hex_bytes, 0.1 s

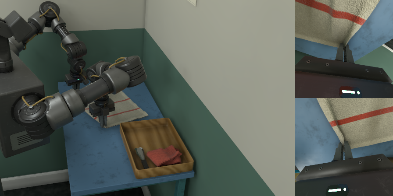R -156 954 1338, 5 100 3, 85 -6 53, 6. L -340 953 1642, -11 96 26, -85 5 -53, 5. Base. Camera 969, 3 51 86, 100 -6 0

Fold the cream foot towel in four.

80185975E800800800F2F7DD7AC76780E7FF7FDFFC800800800
